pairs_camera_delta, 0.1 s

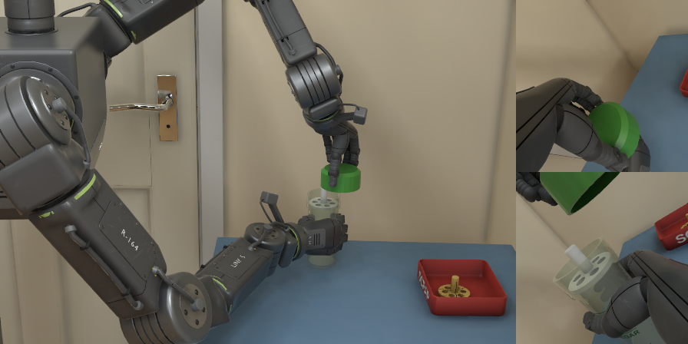R 121 85 1456, 11 -18 98, 99 4 -11, 24, tips 13 17 103, 18 56 104, 3 51 105, -10 58 101, -21 67 91. L 142 2 1351, 0 94 33, -48 29 -83, 60, tips 13 -2 106, 18 -74 105, 3 -75 105, -11 -69 102, -23 -71 91. Base. Camera 1466, 1 -94 -34

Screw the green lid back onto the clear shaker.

R: position x=+0 y=+4 z=+1 rotation rx=+0.0 ry=+0.0 rz=+0.3 grip=-15 thumb thumb_x=-2 thumb_y=+24 thumb_z=-6 index index_x=+0 index_y=-16 index_z=-5 middle middle_x=+0 middle_y=-5 middle_z=-2 ring ring_x=+0 ring_y=-5 ring_z=-2 little little_x=+0 little_y=-1 little_z=+0 | L: position x=-20 y=-7 z=+44 rotation rx=+0.5 ry=-5.6 rz=-1.5 grip=-15 thumb thumb_x=+1 thumb_y=-31 thumb_z=-2 index index_x=-1 index_y=+20 index_z=-2 middle middle_x=+1 middle_y=+10 middle_z=-1 ring ring_x=+0 ring_y=+3 ring_z=+0 | base forward=+0 left=+0 turn_left=+0.0
